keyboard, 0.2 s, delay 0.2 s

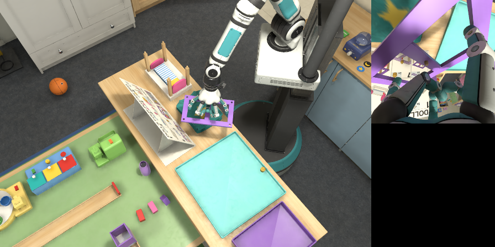R 64 1314 781, -9 94 -32, -13 -33 -93, 39, tips 0 28 100, 92 -30 143, 16 22 108, -16 22 108, -88 -27 145. Base. Camera 1518, -3 87 48, 100 3 0

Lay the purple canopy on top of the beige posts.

> a22 r9 w40 e5 j1 x1
